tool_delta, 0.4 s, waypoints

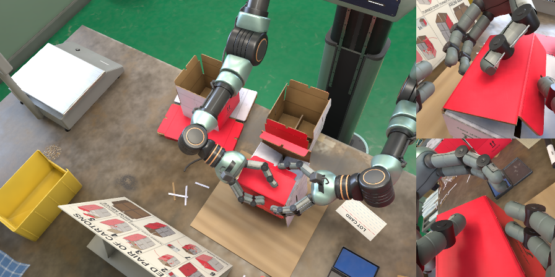R 42 944 394, 77 42 -47, -63 57 -53, 38, tips 0 -28 146, 12 27 146, -12 27 147. L 81 942 401, -89 41 21, 21 -6 98, 105, tips 0 62 145, 12 -60 146, -12 -60 147. Base. Camera 1151, -10 85 51, 99 12 0

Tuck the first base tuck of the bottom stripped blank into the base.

R499500501500500494499t500501500i500500500m500500500 L500500500499499500501t500500500i500500500m500500500 B500500500
